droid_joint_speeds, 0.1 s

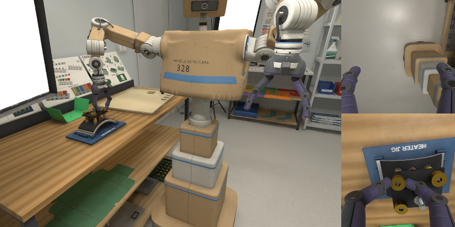R joints -23 114 9 127 -63 7 145, 260 -453 123, 0 0 -100, 99 -16 0, 20, tips 0 -19 146, 0 18 146. L joints 143 35 -134 100 -74 38 -125, 389 332 284, 0 0 -100, 0 -100 0, 126, tips 0 75 146, 0 -74 147. Torso joints 504. Base. Camera 976 291 485, -83 -41 -38, -43 90 -2

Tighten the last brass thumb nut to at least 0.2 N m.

[0.14, 0.00, -0.16, 0.09, 0.07, -0.11, -1.99, 0.96, 0.000, -0.060, 0.020, 0.000, 0.080, 0.040, 0.00, 0.00, 0.00, 0.01, 0.00, 0.00, 0.00, 0.00, 0.000, 0.000, 0.000, 0.000, 0.000, 0.000, 0.000, 0.000, 0.000, 0.00]
